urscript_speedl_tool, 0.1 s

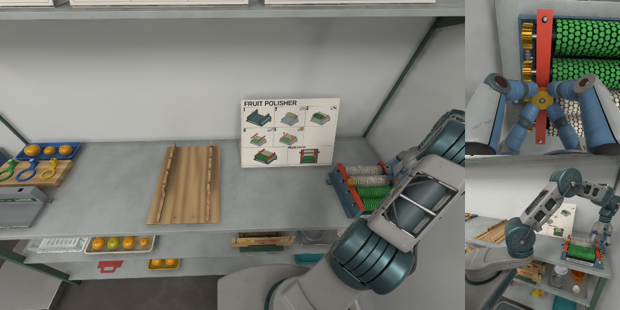R 637 628 457, 0 100 1, -75 0 66, 22, tips 0 -21 156, 21 0 156, 0 20 156, -20 0 156. Base. Camera 720, 0 73 68, 100 0 0

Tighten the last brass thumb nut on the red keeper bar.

speedl(in_tool([0.005, 0.003, 0.003, 0.00, 0.00, 2.03]), a=5)
rq_move(244)
set_thumb([0.000, 0.021, -0.021])
set_index([-0.031, 0.000, -0.030])
set_middle([0.000, -0.030, -0.030])
set_ring([0.031, 0.000, -0.030])
set_base([0.000, 0.000, 0.00])
